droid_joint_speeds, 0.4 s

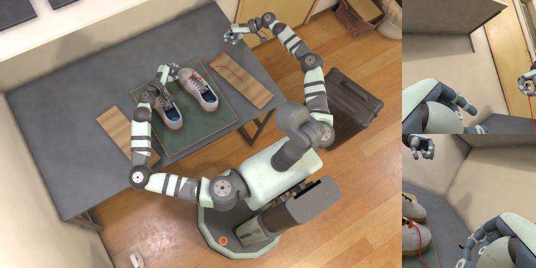R joints 98 37 55 45 -14 -61 -56, 654 -209 939, -5 57 -82, 62 66 42, 0, tips 14 36 91, 16 45 92, 6 38 53, -8 36 47. L joints 77 51 114 92 26 -17 -66, 597 92 1020, 7 -78 -62, -76 35 -54, 9, tips 13 -24 105, 13 -55 106, 5 -37 62, -8 -34 55. Torso joints 640. Base. Camera -35 455 2260, 26 -23 -94, -52 -85 6

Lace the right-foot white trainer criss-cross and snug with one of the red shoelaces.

[0.04, 0.16, 0.33, 0.34, 0.11, 0.45, 0.46, 1.00, 0.000, 0.000, 0.000, 0.000, 0.000, 0.000, 0.000, 0.000, 0.000, 0.000, 0.000, 0.000, -0.16, 0.09, 0.16, 0.26, -0.22, 0.32, 0.46, 0.89, 0.000, 0.000, 0.000, 0.000, 0.000, 0.000, 0.000, 0.000, 0.000, 0.000, 0.000, 0.000, 0.000, 0.000, 0.000, 0.000]
